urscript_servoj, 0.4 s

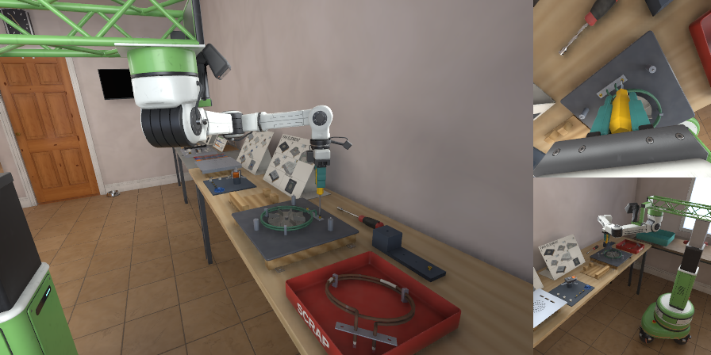R joints -59 83 87 98 -83 -94 166, 789 68 186, 0 0 -100, -43 -90 0, 27. Torso joints 456. Base. Camera 281 -658 479, 37 88 -29, 91 -40 -5
servoj([-1.0289, 1.4465, 1.5225, 1.7184, -1.4558, -1.6384, 2.9054])
rq_move(183)
set_torso([0.456])
set_base([0.000, 0.000, 0.0000])

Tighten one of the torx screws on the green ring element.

servoj([-1.0280, 1.4453, 1.5118, 1.7183, -1.4565, -1.6496, 2.8012])
rq_move(254)
